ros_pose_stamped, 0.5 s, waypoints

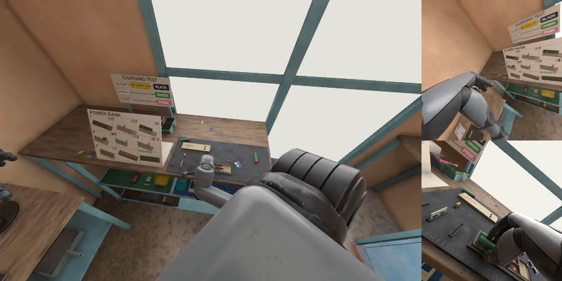R 420 -317 889, 15 -13 -98, 60 -77 20, 21, tips 17 26 124, 25 63 124, 6 65 124, -14 43 56. L 537 177 1289, 0 0 -100, -100 0 0, 96, tips 17 13 122, 29 -106 123, 6 -107 125, -18 -107 121. Base. Head -44 49. Camera 105 -53 1579, 47 -46 -75, -70 -72 0
right_pose: {position: {x: 0.4197, y: -0.3170, z: 0.8885}, orientation: {x: 0.940, y: 0.325, z: 0.051, w: 0.087}}
right_gripper: {position: 0.0213}
right_thumb: {thumb_x: 0.0167, thumb_y: 0.0264, thumb_z: 0.1237}
right_index: {index_x: 0.0250, index_y: 0.0635, index_z: 0.1240}
right_middle: {middle_x: 0.0056, middle_y: 0.0650, middle_z: 0.1236}
right_ring: {ring_x: -0.0136, ring_y: 0.0429, ring_z: 0.0561}
left_pose: {position: {x: 0.5368, y: 0.1769, z: 1.2887}, orientation: {x: 0.707, y: -0.707, z: 0.000, w: 0.000}}
left_gripper: {position: 0.0960}
left_thumb: {thumb_x: 0.0169, thumb_y: 0.0127, thumb_z: 0.1220}
left_index: {index_x: 0.0291, index_y: -0.1060, index_z: 0.1235}
left_middle: {middle_x: 0.0056, middle_y: -0.1069, middle_z: 0.1246}
left_ring: {ring_x: -0.0180, ring_y: -0.1070, ring_z: 0.1210}
base: {forward: 0.0000, left: 0.0000, turn_left: 0.000}
head: {pan: -0.774, tilt: 0.854}

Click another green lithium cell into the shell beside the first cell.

right_pose: {position: {x: 0.4191, y: -0.3143, z: 0.9067}, orientation: {x: 0.948, y: 0.316, z: 0.012, w: 0.018}}
right_gripper: {position: 0.0266}
right_thumb: {thumb_x: 0.0168, thumb_y: 0.0268, thumb_z: 0.1237}
right_index: {index_x: 0.0260, index_y: 0.0694, index_z: 0.1250}
right_middle: {middle_x: 0.0056, middle_y: 0.0677, middle_z: 0.1245}
right_ring: {ring_x: -0.0135, ring_y: 0.0425, ring_z: 0.0580}
left_pose: {position: {x: 0.5379, y: 0.1761, z: 1.2884}, orientation: {x: 0.707, y: -0.707, z: 0.000, w: 0.000}}
base: {forward: -0.0002, left: 0.0000, turn_left: -0.001}
head: {pan: -0.766, tilt: 0.853}
